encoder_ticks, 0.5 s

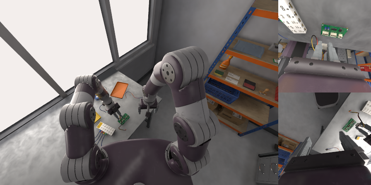R joints -21 21 9 128 0 21 21, 342 -81 1071, 0 0 -100, 0 100 0, 94. L joints 4 55 28 78 -151 -47 16, 389 132 905, -37 -38 -85, 71 -71 0, 20. Torso joints 845. Base. Camera 18 -4 1713, 60 -4 -80, -7 -100 0
1809,2292,2154,3506,2047,2288,2288,94,2090,2679,2364,2941,327,1515,2233,20,845,0,0,2048

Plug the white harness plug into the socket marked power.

1809,2292,2154,3506,2047,2288,2288,94,2094,2731,2362,2899,330,1529,2222,0,845,0,0,2048
